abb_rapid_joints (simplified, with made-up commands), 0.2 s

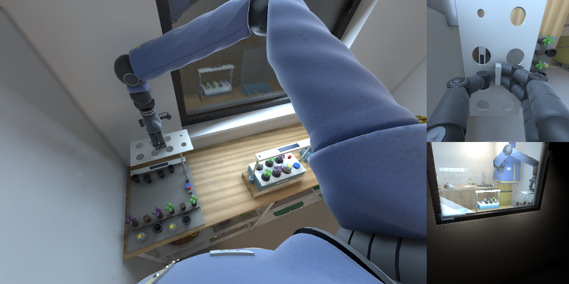R joints 108 7 -111 102 -68 14 -3, 678 136 337, 0 0 -100, -99 -14 0, 6, tips 0 -14 176, 15 14 178, -15 14 178. Torso joints 930. Base. Camera 137 -18 884, 66 -14 -74, -21 -98 0
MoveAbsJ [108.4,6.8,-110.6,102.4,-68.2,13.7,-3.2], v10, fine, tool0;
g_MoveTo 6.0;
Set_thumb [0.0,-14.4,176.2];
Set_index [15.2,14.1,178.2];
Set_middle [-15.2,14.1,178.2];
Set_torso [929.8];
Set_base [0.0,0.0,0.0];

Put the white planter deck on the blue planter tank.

MoveAbsJ [109.6,13.0,-112.2,106.2,-68.0,13.1,-6.1], v400, fine, tool0;
g_MoveTo 0.0;
Set_thumb [0.0,5.7,166.5];
Set_index [15.2,-1.9,171.3];
Set_middle [-15.2,-1.8,171.3];
Set_base [0.0,-0.1,0.0];
